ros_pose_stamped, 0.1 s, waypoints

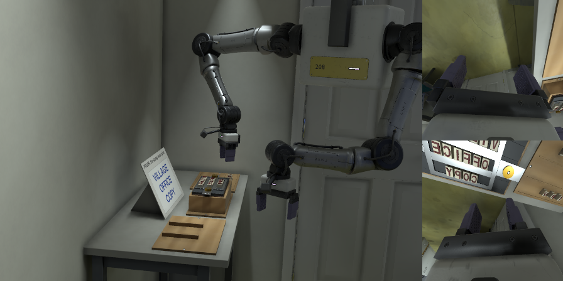R 116 -430 175, 0 0 -100, -54 -84 0, 50. L 449 -2 139, 0 0 -100, 0 -100 0, 94. Base. Camera 1644 666 612, -78 -60 -19, -62 79 3
right_pose: {position: {x: 0.1159, y: -0.4304, z: 0.1747}, orientation: {x: 0.960, y: -0.280, z: 0.001, w: 0.002}}
right_gripper: {position: 0.0496}
left_pose: {position: {x: 0.4487, y: -0.0021, z: 0.1385}, orientation: {x: -1.000, y: 0.000, z: 0.000, w: 0.000}}
left_gripper: {position: 0.0940}
base: {forward: 0.0000, left: 0.0000, turn_left: 0.000}

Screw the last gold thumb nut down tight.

right_pose: {position: {x: 0.1120, y: -0.3868, z: 0.1741}, orientation: {x: 0.961, y: -0.278, z: 0.001, w: 0.001}}
left_pose: {position: {x: 0.4487, y: -0.0017, z: 0.1395}, orientation: {x: -1.000, y: 0.000, z: 0.000, w: 0.000}}
